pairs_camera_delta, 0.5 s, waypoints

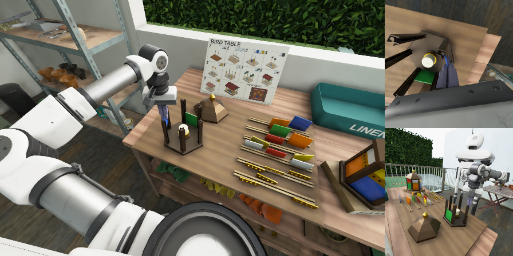R -111 -49 603, 0 66 75, -100 1 0, 2. Base. Camera 576, 0 -66 -75

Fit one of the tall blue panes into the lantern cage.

position x=+0 y=+37 z=+41 rotation rx=+0.1 ry=+0.0 rz=+0.0 grip=+18 | base forward=+0 left=+0 turn_left=+0.0
